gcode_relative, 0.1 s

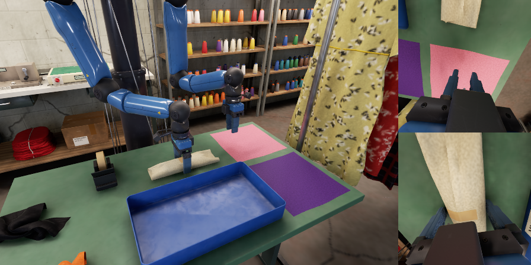R 411 85 14, -1 0 -100, 100 -1 -1, 94. L 372 338 92, 6 0 -100, -100 1 -6, 30. Base. Camera 1084 -148 548, -79 36 -49, 42 91 -1

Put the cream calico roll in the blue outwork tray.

T1 G91 G1 X0.0 Y0.0 Z0.3 A0.0 B0.0 C0.0 S92.6
